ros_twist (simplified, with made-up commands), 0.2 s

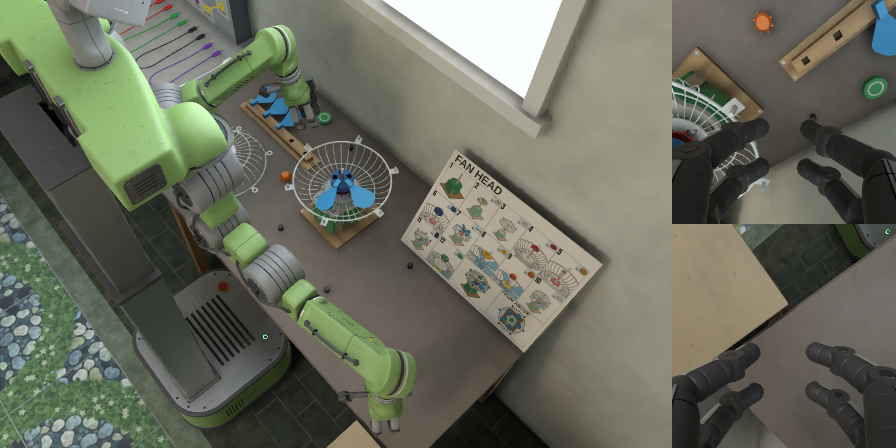R 122 -669 99, 0 1 -100, 56 83 1, 36, tips 19 -26 147, 18 26 146, -18 26 147, -18 -26 147. L 470 -21 218, 22 -16 -96, 65 76 2, 24, tips 18 20 147, 18 -20 147, -18 -20 147, -18 20 147. Base. Camera -165 -854 1350, 35 40 -84, 75 -66 0

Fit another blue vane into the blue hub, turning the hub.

right_twist: {linear: {x: 0.000, y: 0.000, z: 0.000}, angular: {x: 0.00, y: 0.00, z: 0.00}}
right_gripper: {position: 0.036}
right_thumb: {thumb_x: 0.000, thumb_y: 0.000, thumb_z: 0.000}
right_index: {index_x: 0.000, index_y: 0.000, index_z: 0.000}
right_middle: {middle_x: 0.000, middle_y: 0.000, middle_z: 0.000}
right_ring: {ring_x: 0.000, ring_y: 0.000, ring_z: 0.000}
left_twist: {linear: {x: 0.045, y: 0.231, z: -0.076}, angular: {x: -0.05, y: -0.09, z: 1.02}}
left_gripper: {position: 0.024}
left_thumb: {thumb_x: 0.000, thumb_y: 0.000, thumb_z: 0.000}
left_index: {index_x: 0.000, index_y: 0.000, index_z: 0.000}
left_middle: {middle_x: 0.000, middle_y: 0.000, middle_z: 0.000}
left_ring: {ring_x: 0.000, ring_y: 0.000, ring_z: 0.000}
cmd_vel: {linear: {x: 0.000, y: 0.000}, angular: {z: 0.00}}
